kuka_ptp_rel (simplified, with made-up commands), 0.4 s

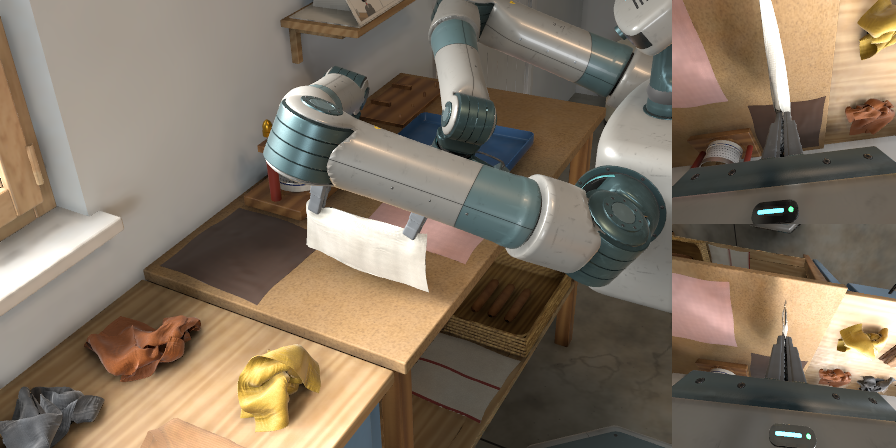R joints 112 -7 -91 117 -92 90 -56, 422 144 171, 41 0 -91, 0 100 0, 2. L joints 120 32 -115 111 93 -69 76, 625 144 169, 31 0 -95, 1 100 0, 2. Torso joints 599. Base. Camera -175 1237 990, 48 -69 -54, -84 -53 -7

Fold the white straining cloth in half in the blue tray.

L: GRIP(0.0)
